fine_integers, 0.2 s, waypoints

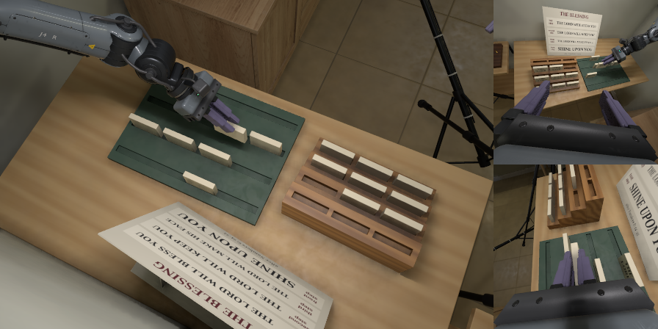R 219 -247 142, 67 26 -69, 36 -93 0, 13. L 438 115 407, -5 -78 -63, -100 2 5, 94. Base. Camera 587 -453 998, -30 19 -94, 66 75 -6
21856,-24666,14177,-27170,-5151,-11584,1267,43800,11475,40700,16754,-16690,7484,9400,0,0,0

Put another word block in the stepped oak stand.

26812,-23277,15077,-27198,-5078,-11604,0,43806,11471,40706,16750,-16689,7483,9400,8,-11,1
